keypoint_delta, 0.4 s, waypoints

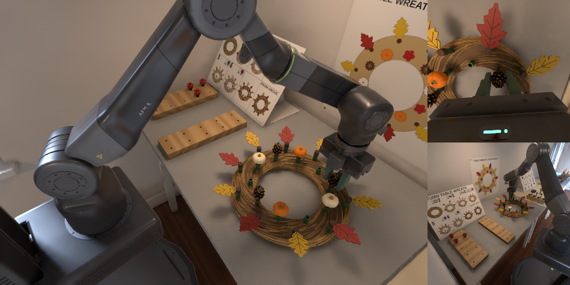R 299 541 433, 0 100 0, 52 0 -85, 31. Base. Camera 618, -2 67 74, 100 3 0

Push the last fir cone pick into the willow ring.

R500501500493501513508501487 B500500500
